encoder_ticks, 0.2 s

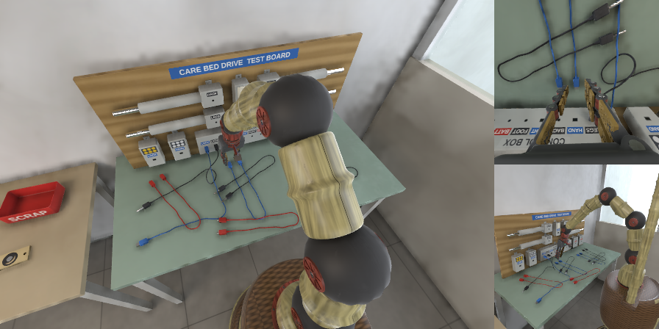R joints -3 12 34 90 0 28 1, 656 35 893, 26 2 -97, -4 100 1, 36. Torso joints 156. Base. Head -19 52. Camera 45 167 1643, 58 -20 -79, -32 -95 0
2013,2187,2435,3074,2051,2372,2056,36,156,0,0,2048,1832,2639

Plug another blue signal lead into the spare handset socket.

2013,2204,2444,3068,2049,2350,2053,36,156,0,0,2048,1831,2639
